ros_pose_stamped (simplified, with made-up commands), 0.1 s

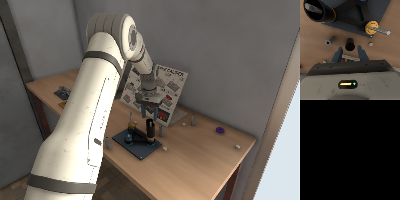R 628 265 79, 0 0 -100, -26 96 0, 47. Base. Camera 46 -217 571, 68 56 -47, 63 -78 -1
pose: {position: {x: 0.6285, y: 0.2649, z: 0.0785}, orientation: {x: 0.133, y: -0.991, z: 0.001, w: 0.001}}
gripper: {position: 0.0474}
base: {forward: 0.0000, left: 0.0000, turn_left: 0.000}

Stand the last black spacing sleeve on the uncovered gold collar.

pose: {position: {x: 0.6280, y: 0.2642, z: 0.0612}, orientation: {x: 0.133, y: -0.991, z: 0.001, w: 0.001}}
base: {forward: 0.0001, left: 0.0000, turn_left: 0.001}
